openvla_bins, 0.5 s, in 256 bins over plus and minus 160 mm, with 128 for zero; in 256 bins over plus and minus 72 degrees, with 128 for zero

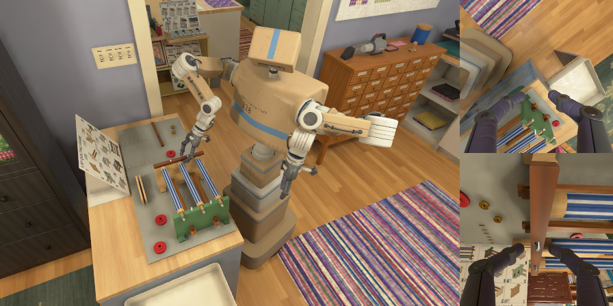R -225 20 1325, -50 77 40, 43 62 -65, 36, tips 0 -27 146, 0 26 146. L 198 142 1018, -16 79 59, -18 57 -80, 34, tips 0 26 146, 0 -25 147. Base. Camera 1116, 3 -73 -69

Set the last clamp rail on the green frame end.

134 96 125 126 135 130 75 128 128 128 128 128 128 128 128 128 128 128 128 70 128 128 128 128 128 128 128 128 128
